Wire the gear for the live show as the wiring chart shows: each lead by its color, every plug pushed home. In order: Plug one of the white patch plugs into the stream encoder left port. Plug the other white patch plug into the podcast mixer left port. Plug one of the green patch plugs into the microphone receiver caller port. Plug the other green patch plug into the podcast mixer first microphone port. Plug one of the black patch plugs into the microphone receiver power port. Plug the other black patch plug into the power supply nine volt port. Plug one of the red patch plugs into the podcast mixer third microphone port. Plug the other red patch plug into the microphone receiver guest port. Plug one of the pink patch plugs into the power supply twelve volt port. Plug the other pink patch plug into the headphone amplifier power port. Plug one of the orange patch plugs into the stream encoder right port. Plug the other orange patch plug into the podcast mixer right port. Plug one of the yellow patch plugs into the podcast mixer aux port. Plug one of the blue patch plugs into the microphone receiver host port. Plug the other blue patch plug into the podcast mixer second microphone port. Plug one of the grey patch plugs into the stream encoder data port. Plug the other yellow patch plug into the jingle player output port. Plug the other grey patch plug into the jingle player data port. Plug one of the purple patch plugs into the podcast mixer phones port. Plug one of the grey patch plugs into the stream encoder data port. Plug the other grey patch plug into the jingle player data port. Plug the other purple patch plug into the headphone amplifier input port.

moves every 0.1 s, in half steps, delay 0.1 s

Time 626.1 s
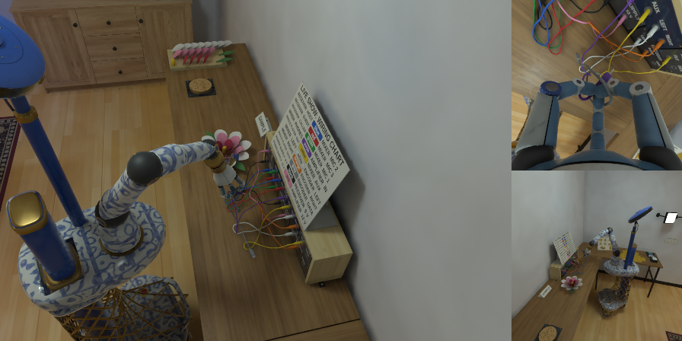C548 R498799487538592498540481411000t500491634i505502630m494507635e436701428

hold
hold
hold
hold
hold
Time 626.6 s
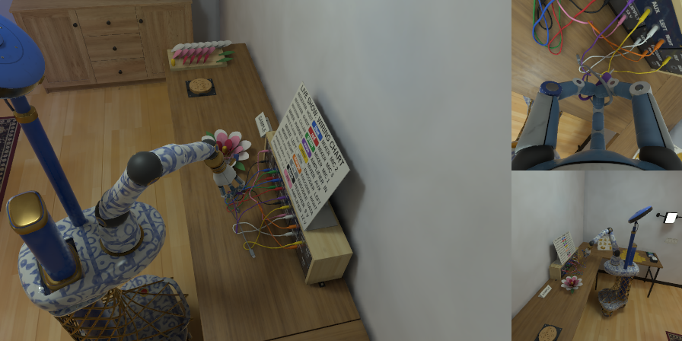C548 R498799487538592498540481411000t500491634i505502630m494507635e436701428

R501482487
R501464471499500498500
R501448456
R504442448500502500500i493496495
R508442440500504500500t500510493i491495494m512490488
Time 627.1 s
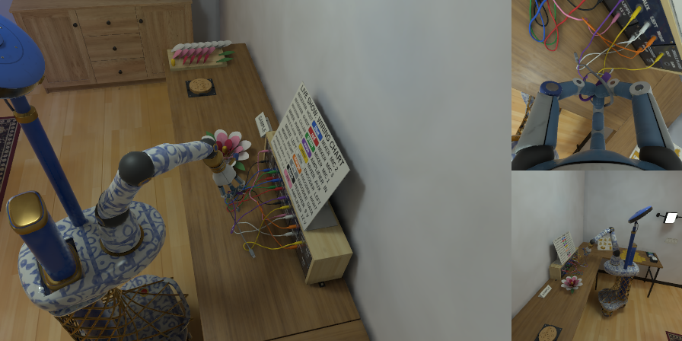C548 R499790481539592498540480411000t500491634i505503631m494507635e427698423

R512446434t500511492i490495492m514489487
R516452430499504498500t500512491i489494491m515488485
R522460428
R525468426499506498500
R528472423
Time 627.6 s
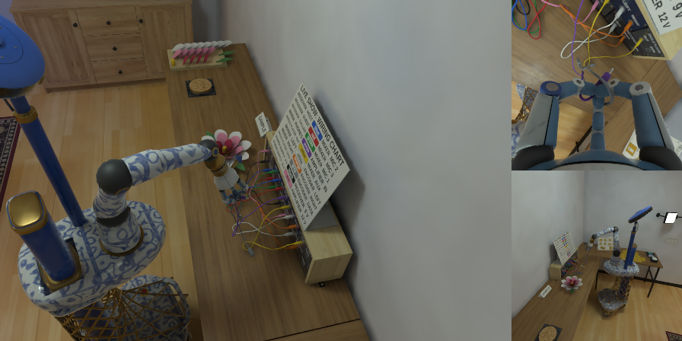C548 R503778463540592497537481409000t500491634i505503631m494507635e418698412

R528476423497506499500
R531478424497506499500
R532482426499506498500t500511492i490495493m514489487
R534484427t500509494i493496495m511490490
R536488431499504498500
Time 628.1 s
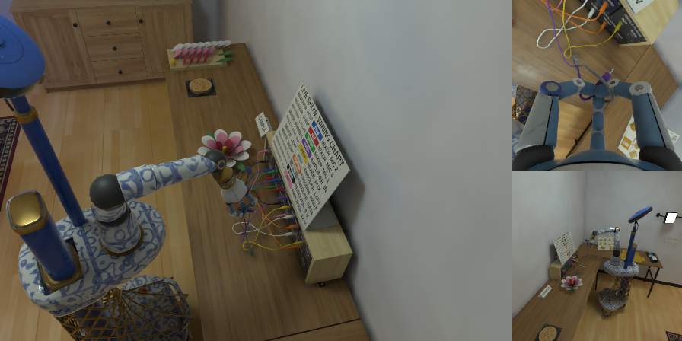C548 R511772443541591495533480408000t500491634i505503631m494507635e417702403

R537490433499504498500
R536492437499504498500i492496494m512490489
R536494441499504498500i492496495
R539498443t500510493i491495494m513490488
R540498444498502496500t500511492i490495492m514489487
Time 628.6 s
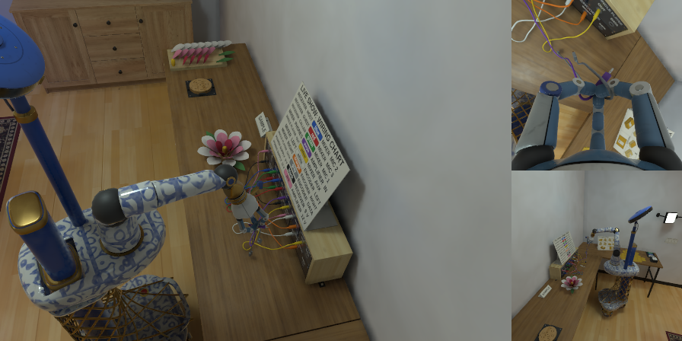C548 R520770426541591494530480407000t500491634i505503631m494507635e421708396

R540500446498504496500t500512491i489494491m515488485
R538500447
R538500447
R538500447499502498500
R538500447
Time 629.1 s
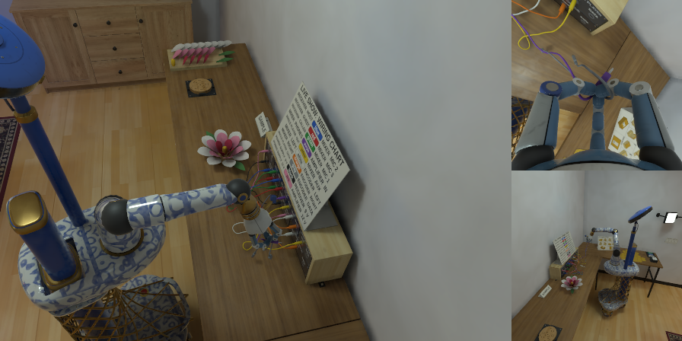C548 R532771411542590493528480406000t500491634i505503631m494507635e427714392

R538500447498504496500
R533500456
R527500465
R516500480
R505500491
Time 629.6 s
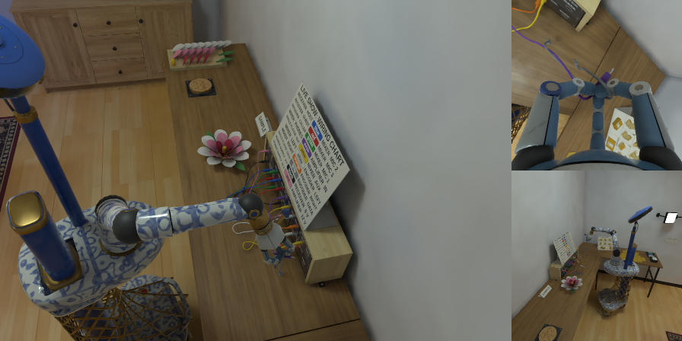C548 R539771401543590492526479406000t500491634i505502631m494507635e433719390

hold
hold
hold
hold
hold
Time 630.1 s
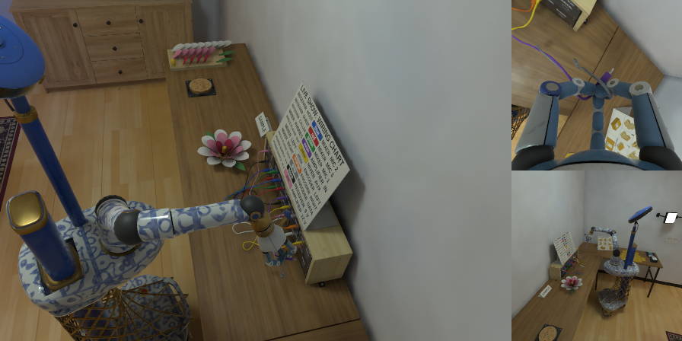C548 R540771400543590491526479406000t500491634i505502631m494507635e432719390

hold
hold
hold
hold
hold
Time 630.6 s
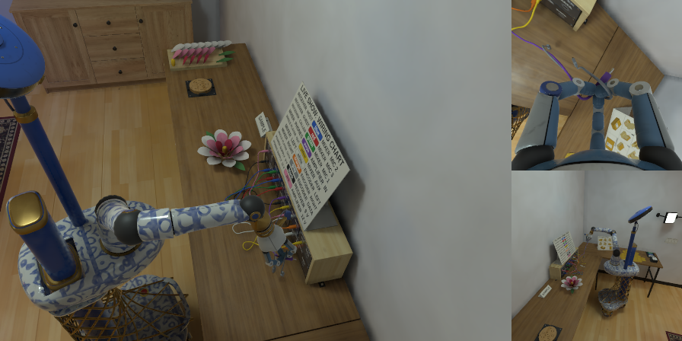C548 R540771400543590491526478406000t500491634i505502631m494507635e432719390

hold
hold
hold
hold
hold
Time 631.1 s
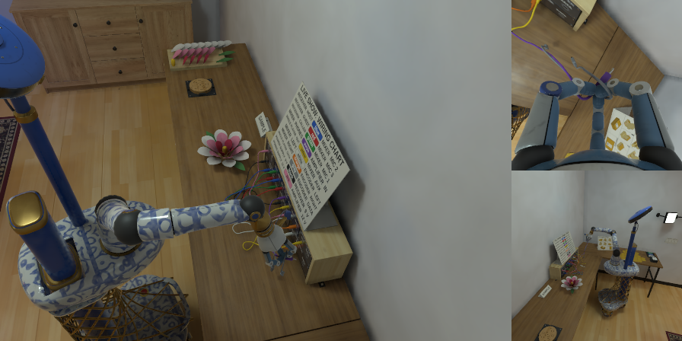C548 R540771400543590491526478406000t500491634i505502631m494507635e432719390

hold
hold
hold
hold
hold
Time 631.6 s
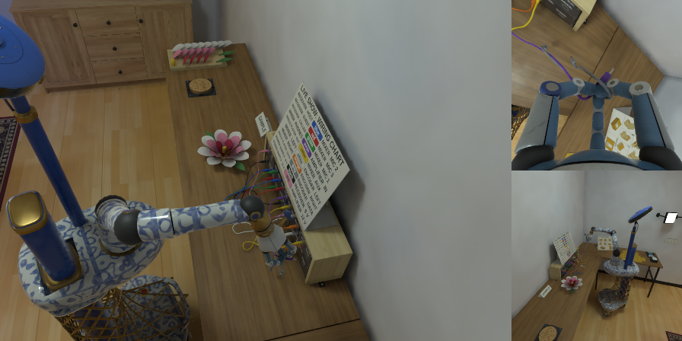C548 R540771400543590491526478406000t500491634i505502631m494507635e432719390

hold
hold
R480502504
R460506508499500503500
R444508511
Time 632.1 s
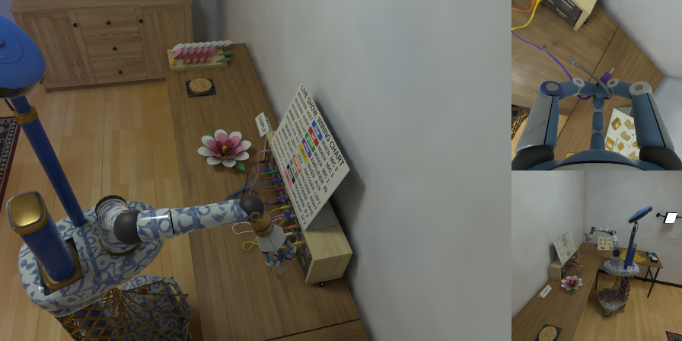C548 R537771401543590491526478406000t500491634i505503631m494507635e429717390

R437512511502500504500
R435514510502500504500
R433512511500500504500
R434514513500500504500
R436516512502500506500
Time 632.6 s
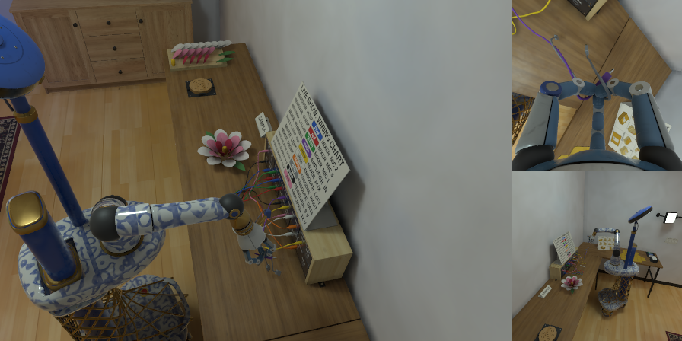C548 R520774404541591490526478406000t500491634i505503631m494507635e414711389

R439522510502500506500
R440528508502500506500
R444534506500500506500
R450542504501500508500
R458548503503500507500e480498500
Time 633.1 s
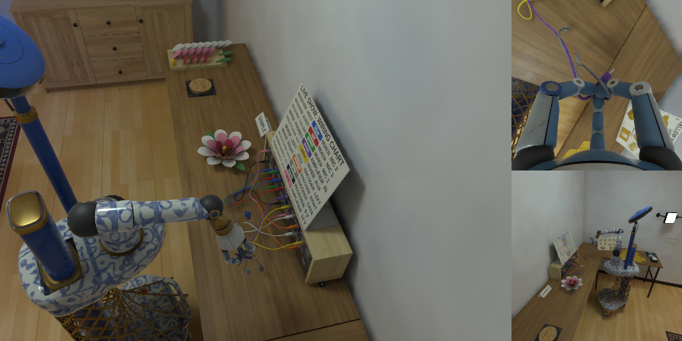C548 R505782406538592491527480406000t500491634i505503631m494507635e404709389

R463550500503500507500e486500497
R467554499500500506500
R471556497500500506500
R474556496502500506500t500511492i490495493m514489487
R479556496502500506500t500512491i489494491m515488485
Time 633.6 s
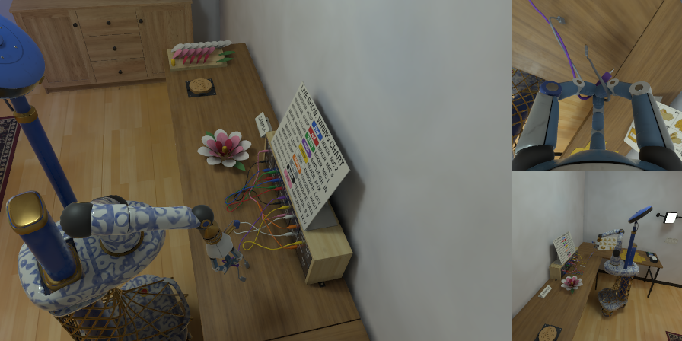C548 R495797405532594493528483405000t500491634i505503631m494507635e402709388

R482556494t500511492i490495493m514489487
R486556493502500504500t500512491i489494491m515488485
R489554489
R495554487499500503500
R498554486
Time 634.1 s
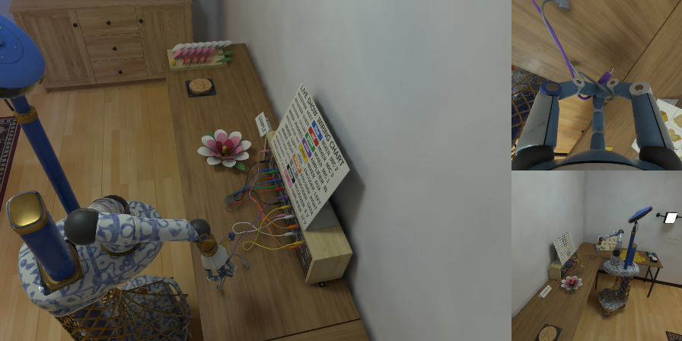C548 R492811403530595494528485405000t500491634i505503631m494507635e406713384

R501552487
R502550484
R504548483
R506546482
R508546484501500497500
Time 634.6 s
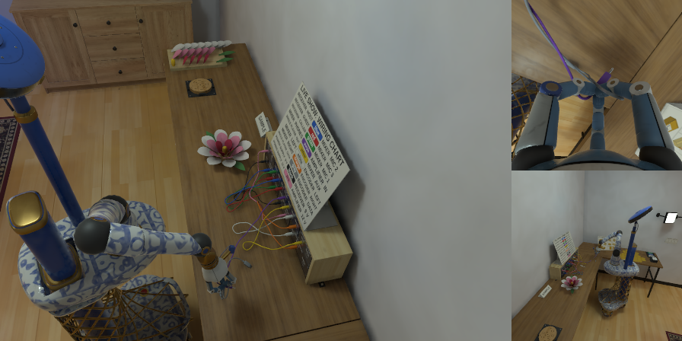C548 R492825399529595493528484405000t500491634i505503631m494507635e412718381

R509544481
R509542481499500498500e516530480
R511540480498500496500e516530480
R513538479e515528483
R512536478498500496500e513528486
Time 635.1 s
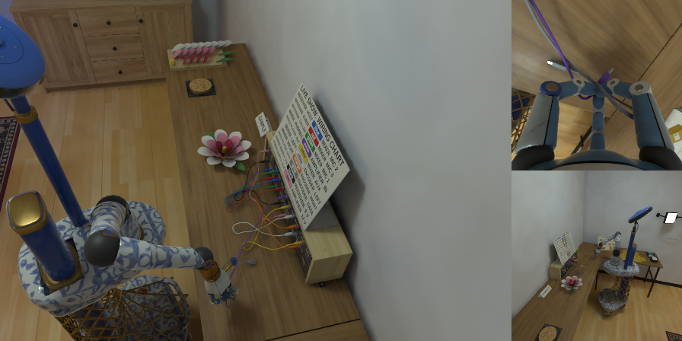C548 R495837394531595493528484405000t500491634i505503631m494507635e417726376

R512534478498500496500e512530486
R513530479498500496500e512526488
R513528484498500496500t500509494i492496495m511490490e510524487
R507516491
hold
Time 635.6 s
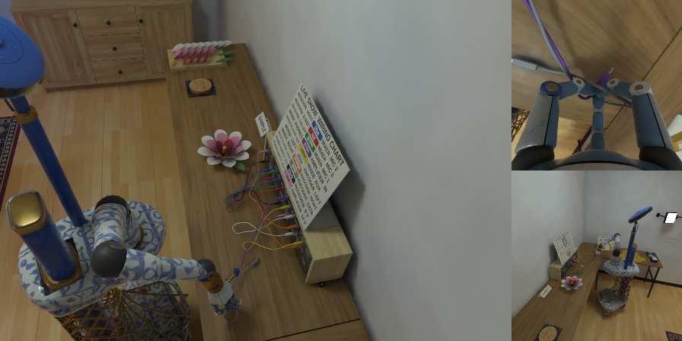C548 R498845389533594492528483406000t500491634i505503631m494507635e419733372

Ri492496494m512490489
hold
hold
hold
Ri495498500
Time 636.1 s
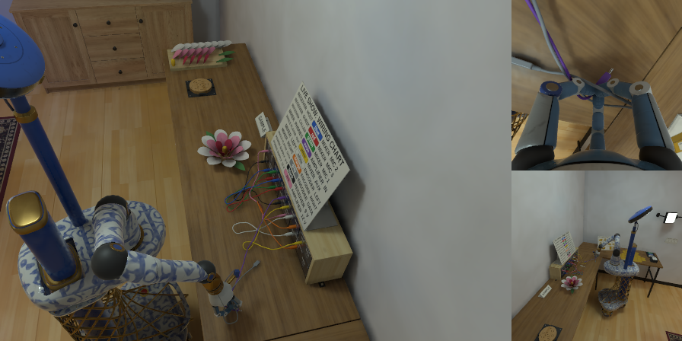C548 R498845389534594492528482406000t500491634i505503631m494507635e419733372

Ri508505505
Ri508505505
Rt500509493i508505506
Ri508505505
Ri508506505m510489489
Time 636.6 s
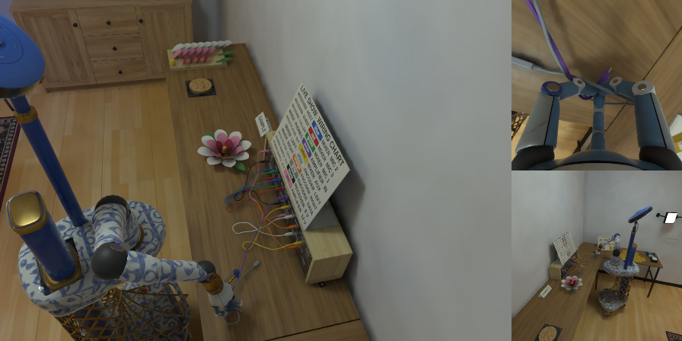C548 R498845389534594492528482406002t500492634i509505634m495508635e419733372

hold
Rt500507495i508506505m509488489
Ri508506505
Ri509505504
hold
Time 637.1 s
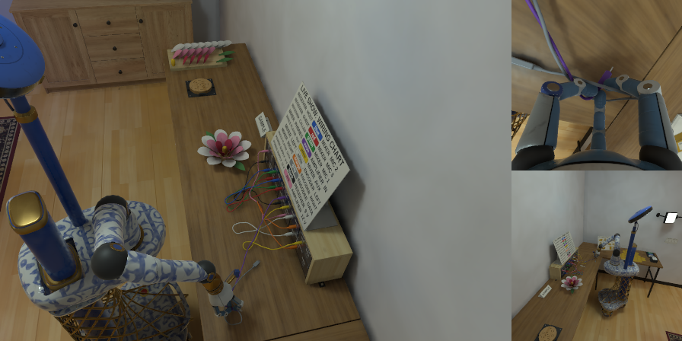C548 R498845389534594492528482406010t500493633i520513640m496508634e419733372

hold
hold
hold
R494500500500500506500
R486500502504500514500
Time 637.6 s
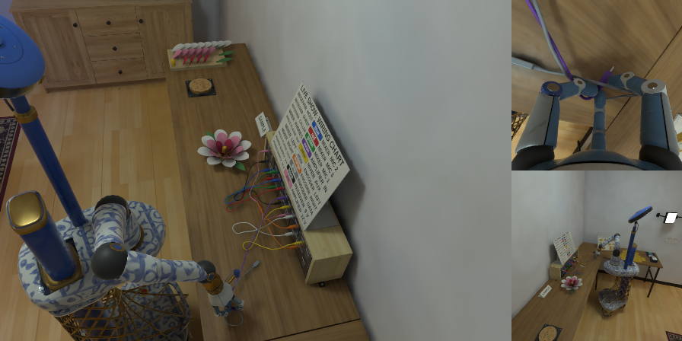C548 R498845389532594492528483406013t500493632i524514641m496508634e419733373

R480498504505500522500
R474498506507500527500
R471498508508500529500
R468498507507500527500
R468496507506500526500
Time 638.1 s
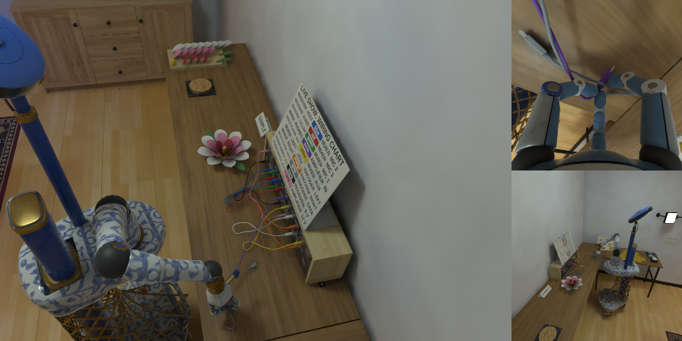C548 R490845391511599498531495405013t500493632i524514641m496508634e421733373

R471496508506500524500
R474496506504500520500
R478496505502500514500
R486498502501500508500
hold
